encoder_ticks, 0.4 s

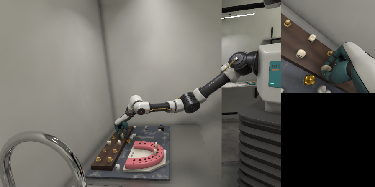R joints 27 42 65 18 -65 30, 503 -625 54, 0 0 -100, 72 -70 0, 3, tips 15 33 124, 16 58 125, 7 43 72, -10 40 64, -21 39 57. Torso joints 442. Base. Camera 907 238 486, -54 -82 -19, -82 56 -9
2357,2521,2789,2257,1306,2395,3,15,33,124,16,58,125,7,43,72,-10,40,64,-21,39,57,442,0,0,2048

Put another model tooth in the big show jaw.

2306,2528,2977,2239,1169,2490,0,16,40,122,17,50,123,7,43,67,-10,40,59,-20,40,54,442,0,0,2048
